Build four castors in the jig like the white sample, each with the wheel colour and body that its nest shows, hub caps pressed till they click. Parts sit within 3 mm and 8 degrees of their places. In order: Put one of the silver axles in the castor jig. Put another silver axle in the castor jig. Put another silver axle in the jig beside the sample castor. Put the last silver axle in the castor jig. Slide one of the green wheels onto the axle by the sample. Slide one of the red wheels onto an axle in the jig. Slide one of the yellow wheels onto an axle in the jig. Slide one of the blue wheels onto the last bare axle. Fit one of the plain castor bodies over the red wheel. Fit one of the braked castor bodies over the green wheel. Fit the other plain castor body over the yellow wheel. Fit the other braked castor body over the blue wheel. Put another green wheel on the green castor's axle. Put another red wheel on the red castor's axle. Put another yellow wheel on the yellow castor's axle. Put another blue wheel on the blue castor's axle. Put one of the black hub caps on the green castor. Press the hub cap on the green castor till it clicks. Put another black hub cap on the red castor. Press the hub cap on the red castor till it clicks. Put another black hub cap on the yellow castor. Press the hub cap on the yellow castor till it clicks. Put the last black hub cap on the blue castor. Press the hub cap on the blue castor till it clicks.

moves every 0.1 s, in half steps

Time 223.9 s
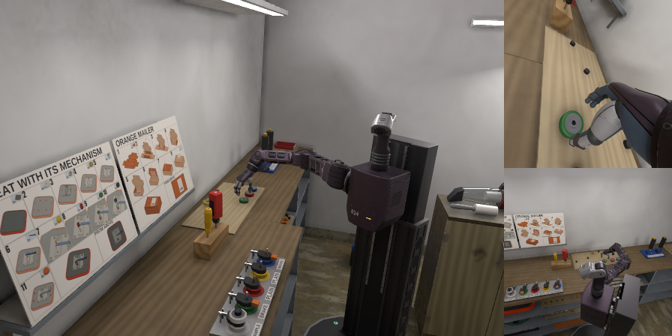C518 R496690717500600500419500442060t513503605i520576605m505576605r492534555l482533550e574641706

R501526497
R501536497
R501538497t500504500i500496500m500495500
R501530497
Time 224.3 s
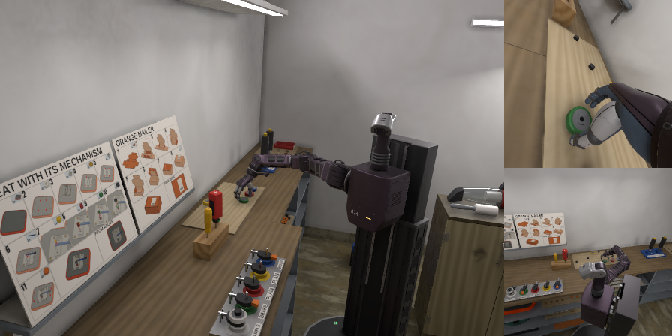C518 R496698717500600500419500442057t513504605i520574605m505573605r492534555l482533550e573644705

R501520497t500504500i500496500m500495500
R501512497t500504500i500496500m500495500
Rt500504500i500496500m500495500
Rt500504500i500496500m500495500
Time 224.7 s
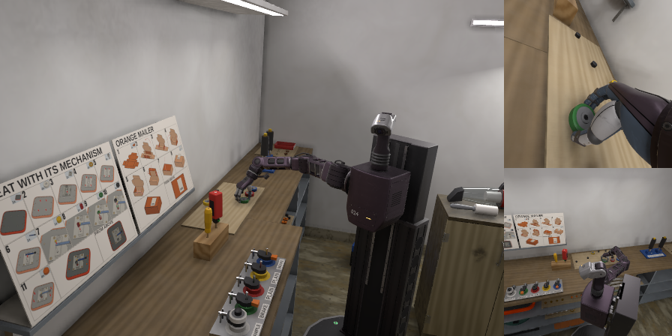C518 R496700717500600500419500442047t513509605i520569605m505568605r492534555l482533550e573645705

Rt500504500i500495500m500495500
Rt500499500i500495500m500500499
Ri500495500m500501500
Rt500504500i500499500m500498500
Rt500515499i500496499m500493499r500500499l500501499
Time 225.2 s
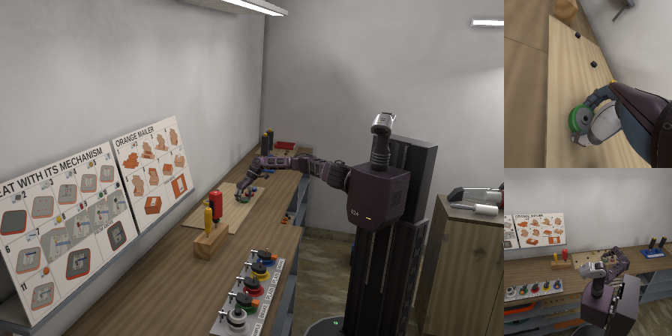C518 R496700717500600500419500442046t513507605i520565606m505567605r492534555l482533550e573645705

R500496496t501524496i499492498m500489497r500500497l500500498
R499476494t501524496i499489498m500488497
R500456487t502524495i499488498m500487496l501500498
R502446459r500500498l501500498
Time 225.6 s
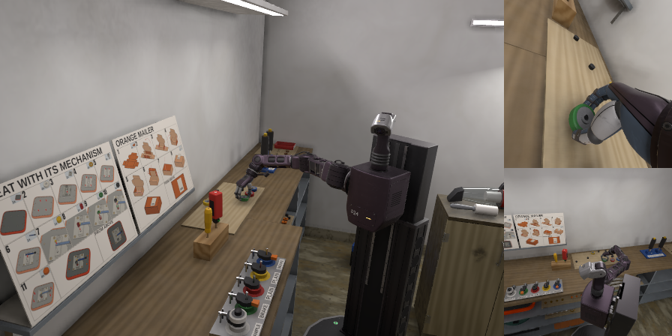C518 R496696716500600500419500442042t513511605i520565605m505566605r492534553l482533548e574643706

R503450429r500500498
R503462403m499487497r500500498l500500498
R503478389
R505486384r500500498l500500498
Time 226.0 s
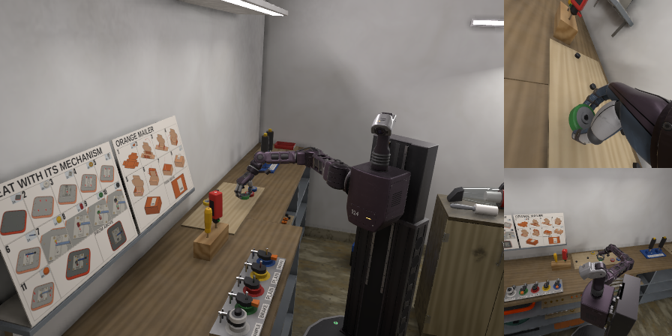C518 R497688699500600501419500442042t513511605i520565605m505566605r492534550l483533545e580637707

R504488382
R504488382
R504490382r499501498l500501499
R503490380
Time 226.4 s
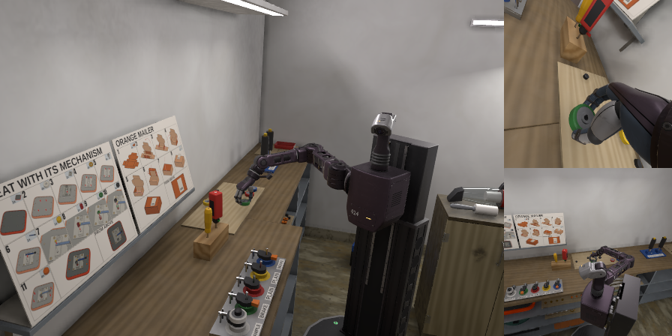C518 R498686675500600501419500442042t513511605i520565605m505565605r492534549l482533544e579632707

R504490382
R504488382e454496487
R505488384
R504488382
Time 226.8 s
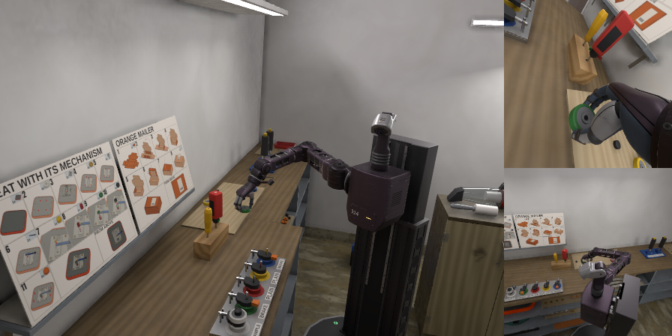C518 R499683651500600501419500442042t513511605i520565605m505565605r491535548l482534543e570630705

R504490382
R504490382
R505490384499500498500
R504490382
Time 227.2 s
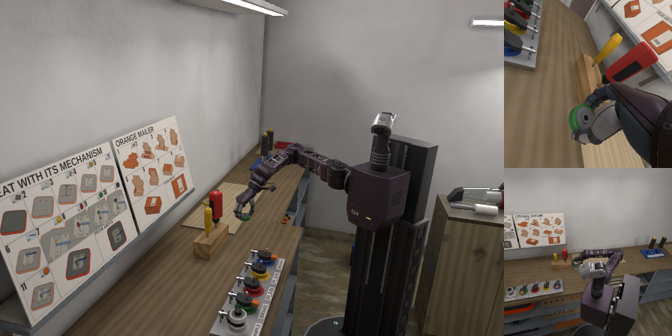C518 R499682630500600501419500442042t513511605i520565605m505565605r491535548l482534543e554631697

R505490384
R505490384
R505488384
R505488384
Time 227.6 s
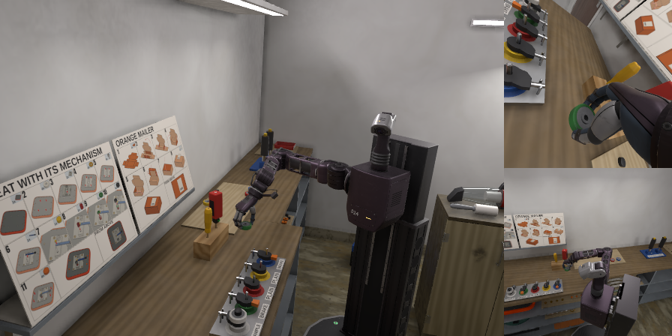C518 R500679603501600500419501442042t513511605i520565605m505565605r491535548l482534543e536634682

R505490384
R505490384e438504397
R506488386e448498394
R506488386e457490390
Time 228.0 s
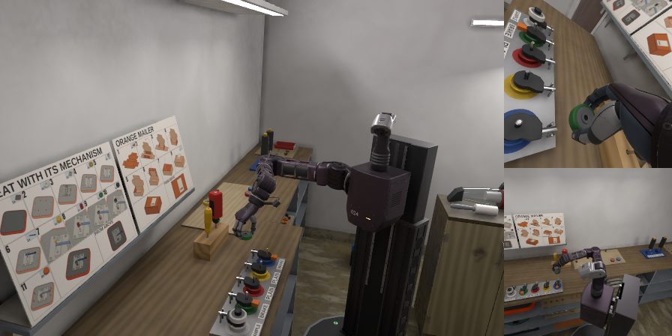C518 R501677579501600500419501442042t513511605i520565605m505565605r491535548l482534543e523635661

R508490385498500501500
R508490385
R508488385
R506488386
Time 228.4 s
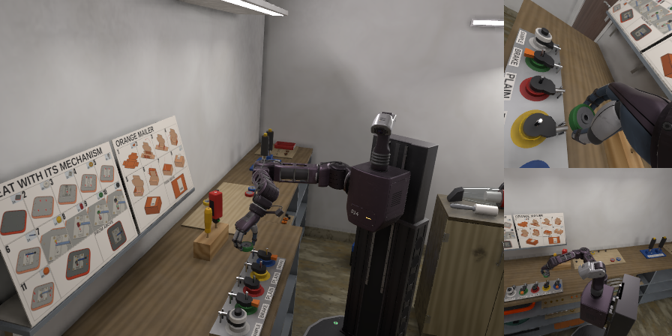C518 R502675555501600500419501442042t513511605i520565605m505565605r491535548l482534543e517634637

R506488386
R506488386
R507488387
R506488390
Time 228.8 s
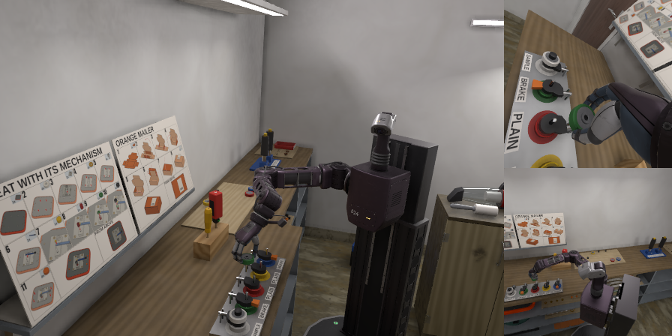C518 R503673531501600500419501442042t513511605i520565605m505565605r491535548l482534543e519634613

R505490397
R505490411
R505492424t500523495m501487496r500501499l500501499
R503492443
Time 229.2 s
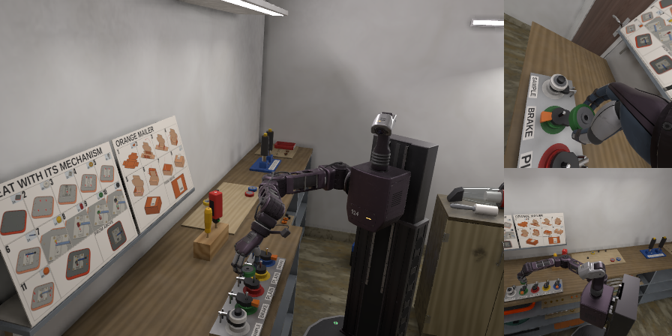C518 R504672514501600500419501442042t513511605i520565605m505565605r491535548l482534543e527633594

R502494459
R501496479
Re509448491
R500498500
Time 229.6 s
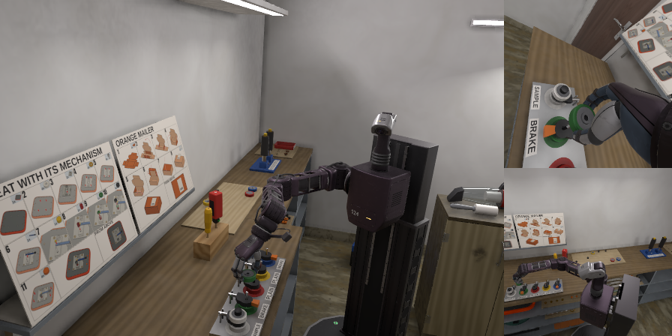C518 R504671506501600500419500442042t512510604i520565605m506565605r491535547l482535543e530633588

Re504448498
Rt502524495i498489498r500501500e504448498
hold
hold
hold
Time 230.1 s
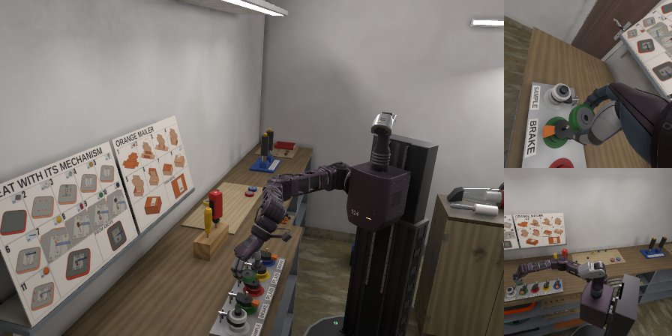C518 R504671506500600500419500442042t512510604i520565605m506565605r492536547l482535543e530633588

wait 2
Rt503524495
hold
R504498503
hold
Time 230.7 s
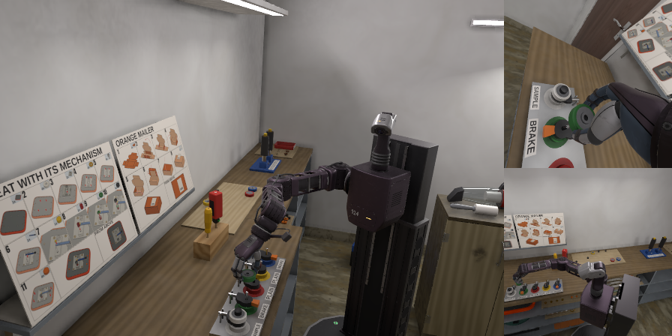C518 R504671507500600500419500442042t514510604i520565605m506565605r492536547l482535543e530633588

hold
hold
R503510501
R503520501
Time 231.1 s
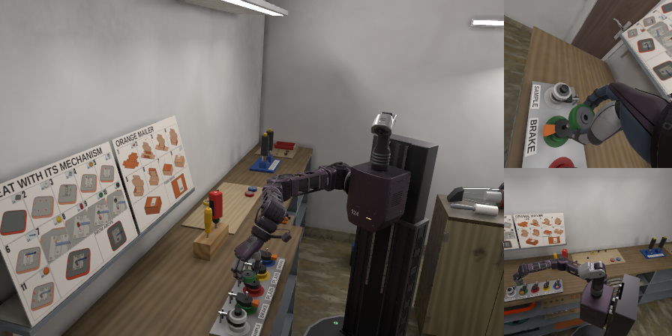C518 R504672507500600500419500442042t514510604i520565605m506565605r492536547l482535543e530633589

R503532501e498508501
R503538501e498508501
R503538501
R503532501
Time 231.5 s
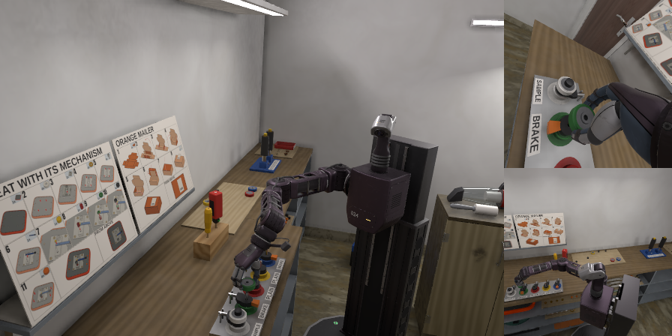C518 R504680507500600500419500442042t514510604i520565605m506565605r492536547l482535543e530636589

R504526500
R504520500
R504512498
R502510499
